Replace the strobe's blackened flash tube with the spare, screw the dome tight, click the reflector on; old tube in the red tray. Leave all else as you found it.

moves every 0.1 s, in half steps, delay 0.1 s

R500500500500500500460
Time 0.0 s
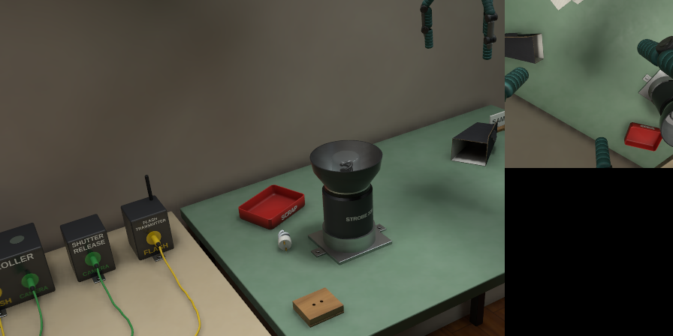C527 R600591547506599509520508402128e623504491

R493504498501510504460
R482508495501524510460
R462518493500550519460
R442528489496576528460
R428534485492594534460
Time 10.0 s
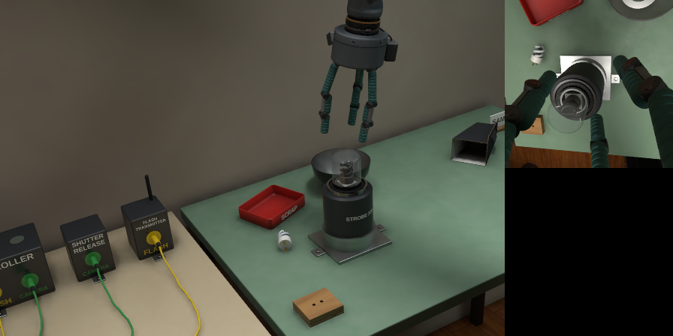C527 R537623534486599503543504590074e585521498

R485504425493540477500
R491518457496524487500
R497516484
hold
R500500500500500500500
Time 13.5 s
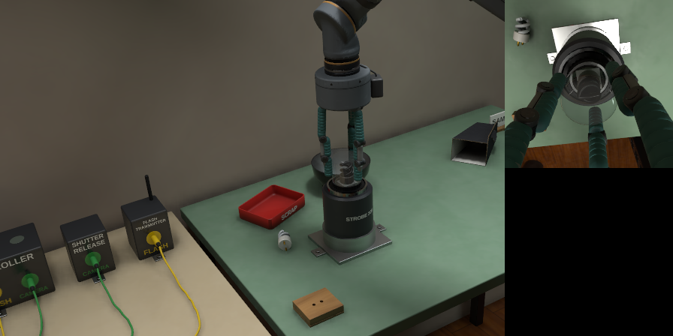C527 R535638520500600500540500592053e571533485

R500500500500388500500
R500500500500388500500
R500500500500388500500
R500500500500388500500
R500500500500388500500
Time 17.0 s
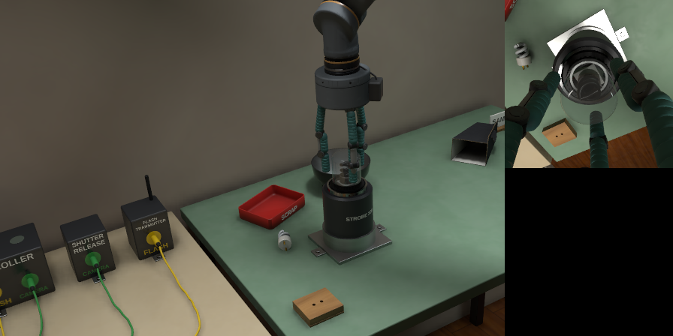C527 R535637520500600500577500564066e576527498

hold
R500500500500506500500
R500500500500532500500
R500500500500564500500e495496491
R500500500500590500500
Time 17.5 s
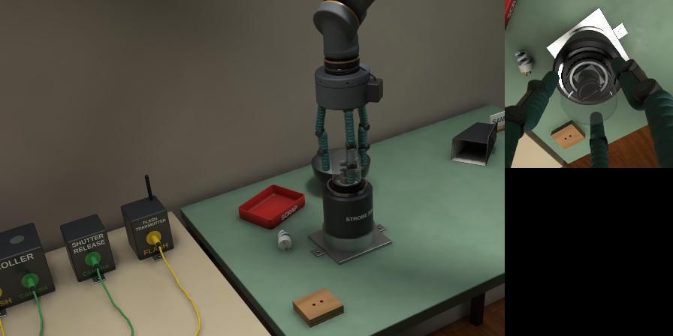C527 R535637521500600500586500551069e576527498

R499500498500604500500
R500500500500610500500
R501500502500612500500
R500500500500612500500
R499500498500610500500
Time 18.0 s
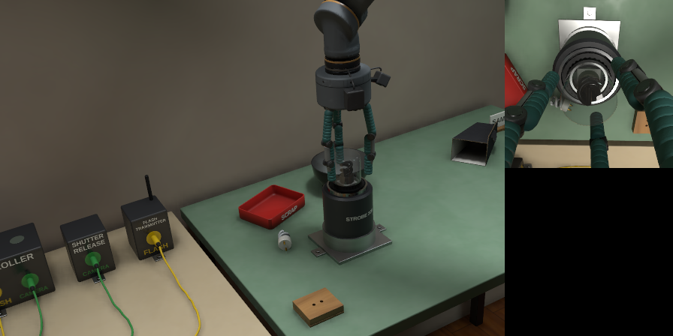C527 R535637521500600500590500456069e574527496

R500500500500610500500
R501500502500612500500
R500500500500612500500
R499500498500612500500e493504485
R500500500500612500500
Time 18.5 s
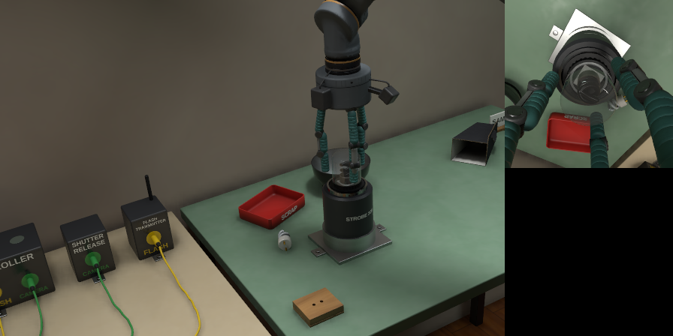C527 R535637520500600500519500402069e573527494

R500500500500610500500
R501500502500610500500
R500500500500612500500
R499500498500612500500
R499500498500612500500
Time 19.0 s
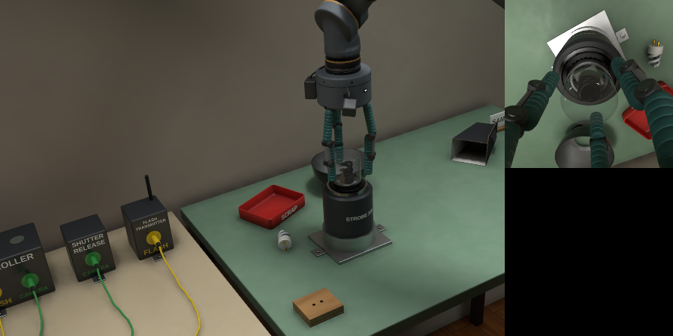C527 R535637521500600500425500434069e572528491

R500500500500610500500
R501500502500610500500
R501500502500612500500
R500500500500612500500
R499500498500612500500
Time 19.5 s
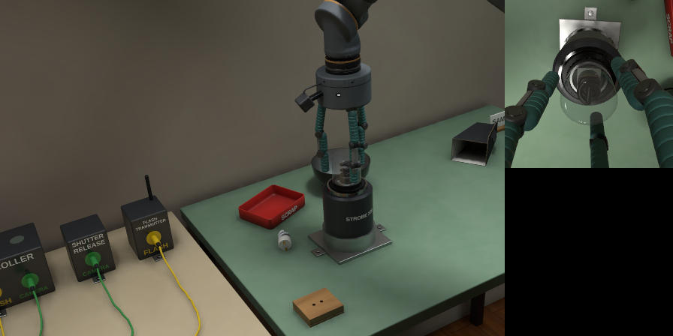C527 R535637521500600500409500541069e572529489

R499500498500612500500e497512484
R500500500500610500500
R500500500500610500500
R498500501499612498500
R500500500499612498500
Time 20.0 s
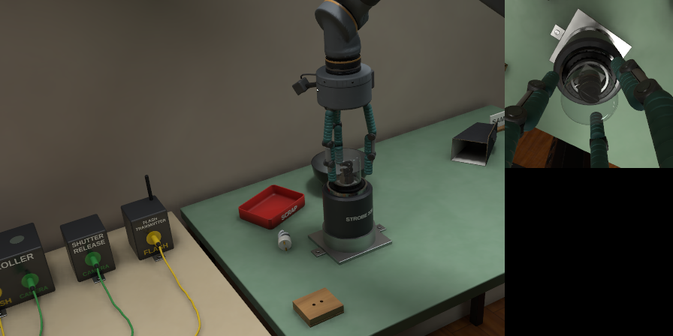C527 R535637520500600500489500599069e572532486

R500500500500610500500
R500500500500606500500
R500500500500586500500
R500500500502560499500
R500500500502532499500
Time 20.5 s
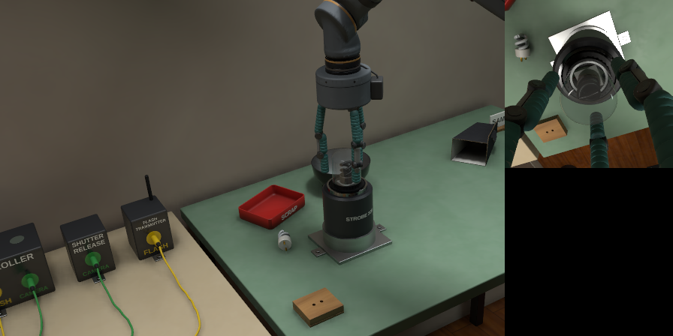C527 R535637520500600500568501573068e572534485

hold
hold
R499500503500498500476
hold
R500500500
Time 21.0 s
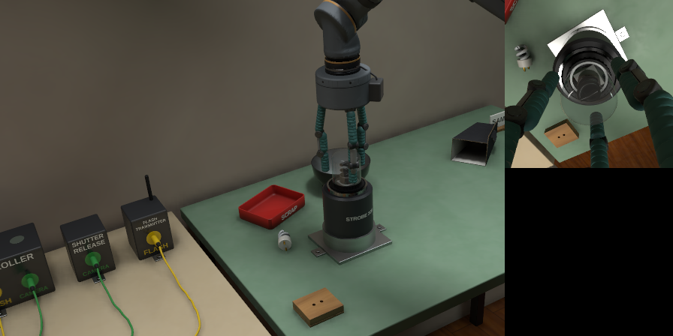C527 R535637521500600500578500563067e571534484

hold
hold
hold
hold
hold
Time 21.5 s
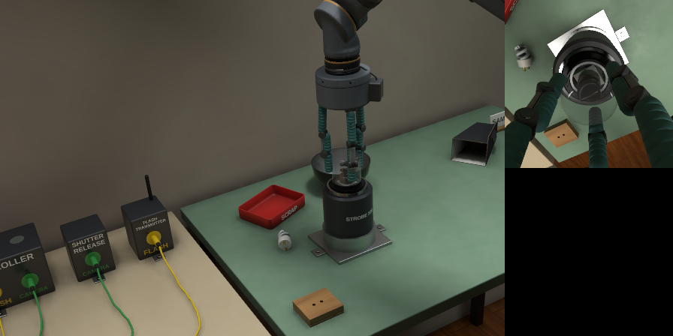C527 R535637520500600500578500563054e571534484

hold
hold
hold
hold
R500500500500470500500
R500500500500438500500
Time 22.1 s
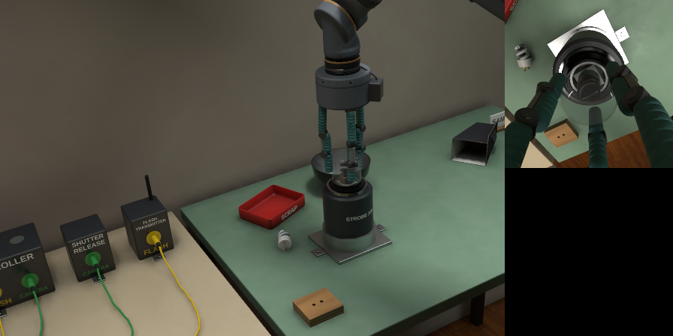C527 R535637520500600500578500563053e571534484

R500500500500414500500
R500500500500402500500
R500500500500396500500
R500500500500394500500
R500500500500394500500
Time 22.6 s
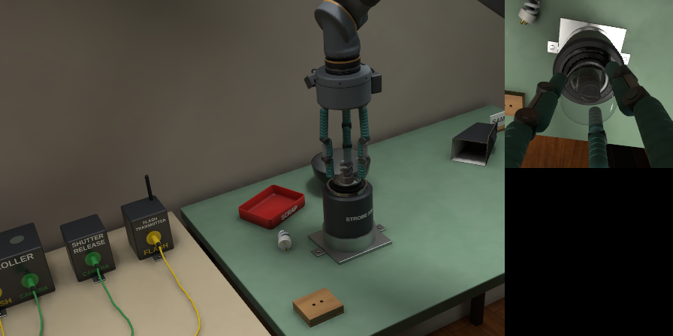C527 R535637520500600500511500599053e571532486

R500500500500394500500
R500500500500396500500
R500500500500396500500
R500500500500394500500
R500500500500394500500e501498502
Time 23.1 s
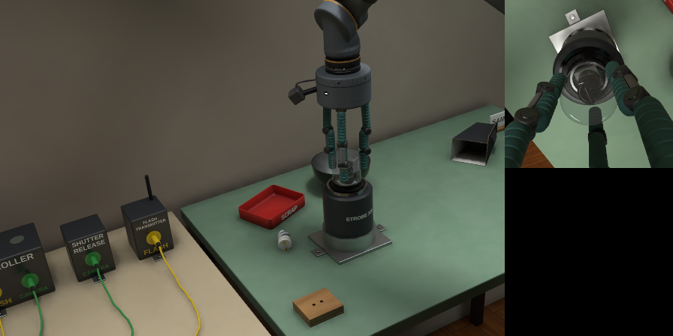C527 R535637520500600500423500564053e572530488

R500500500500394500500
R499500498500394500500
R499500498500396500500
R499500498500396500500
R499500498500394500500
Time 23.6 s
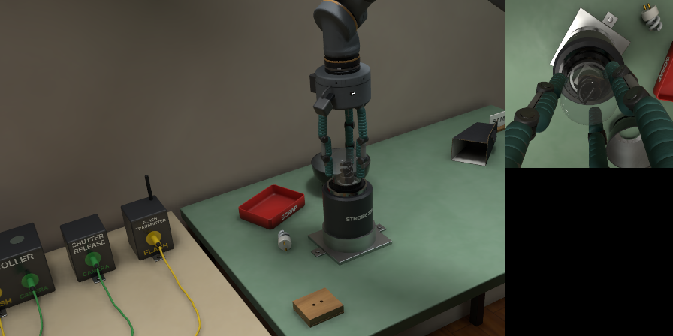C527 R535637521500600500402500481053e572529490

R499500498500394500500
R499500498500394500500
R499500498500394500500
R499500498500396500500
R499500498501396502500
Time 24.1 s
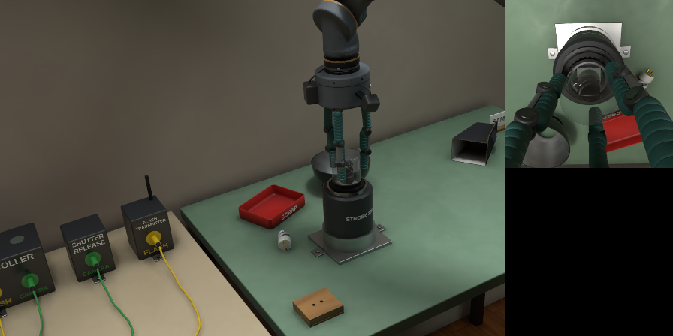C527 R535637521500600500462500408053e573527493

R499500498500394500500
R501500497500394500500
R501500497500394500500
R501500497500396500500
R502500499500396500500
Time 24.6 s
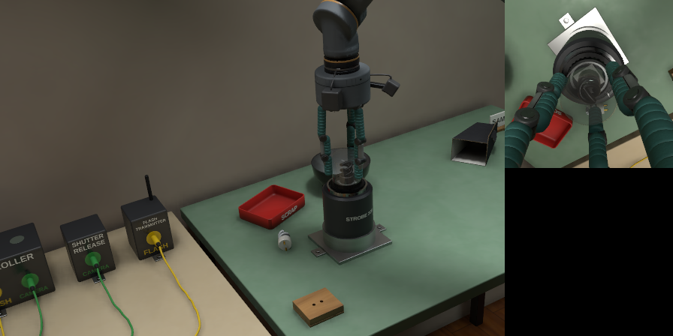C527 R535637521500600500556500417053e574527495

R502500499500394500500
R502500499500394500500
R502500499500396500500
R502500499500394500500e501500502
R502500499500400500500
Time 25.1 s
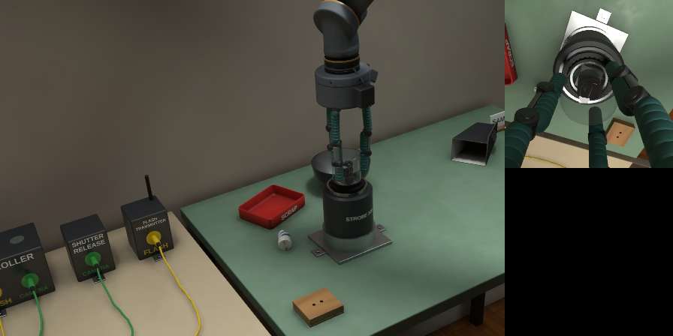C527 R535637520500600500600500510053e575527497

R502500499500428500500
R500500500500458500500
R500500500500474500500
R500500500500480500500e516508516
R500496500500488500500
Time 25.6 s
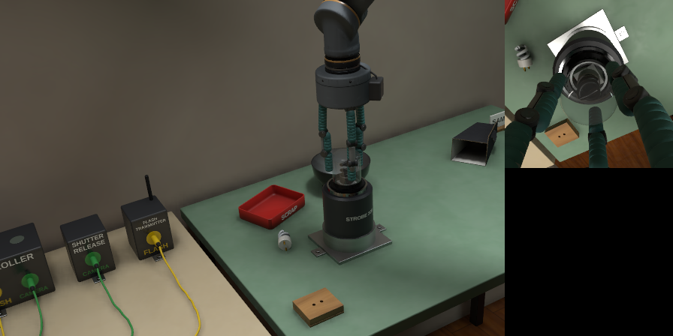C527 R535637520500600500577500564053e576527497

R503494501
R500494500498500501500
hold
hold
hold
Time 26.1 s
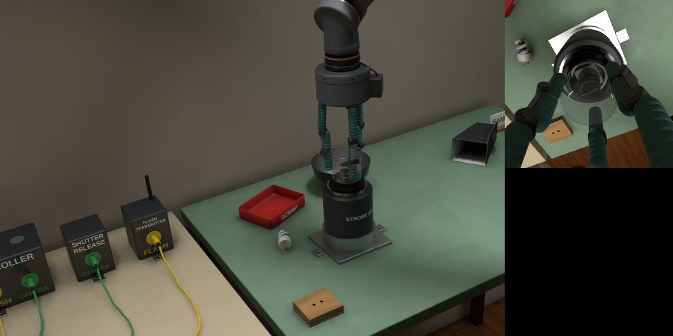C527 R535636520500600500573500568053e578527499

R500484500500506500500
R499464498500512500500
R500436500500522500500
R506420505500534500500
R527434525500556500500
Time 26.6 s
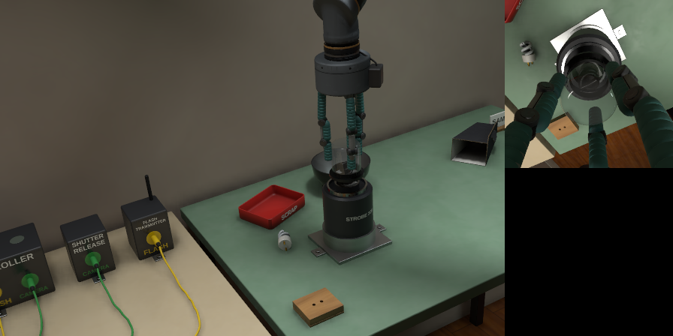C527 R535628520500600500579500561053e580524498

R552466546499576498500
R569504564497592499500
R572530569498600501500
R574546569500600500500
R574554567502600499500
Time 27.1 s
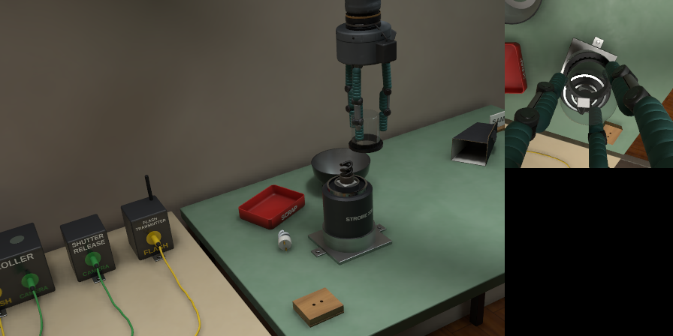C527 R546621531500600500600500503053e590519503

R573560565502600499500
R570562564500598500500
R568568562500594500500
R565572561500592500500
R562578558502586499500
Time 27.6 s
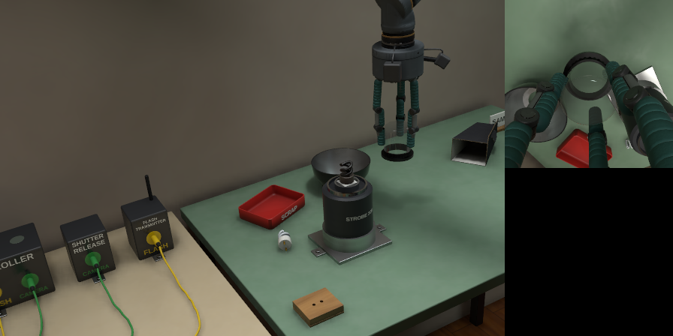C527 R568639550500600499555500417053e596525517

R557582553502580499500
R547592544502566499500
R536594533502550499500
R518576517502526499500
R504548505
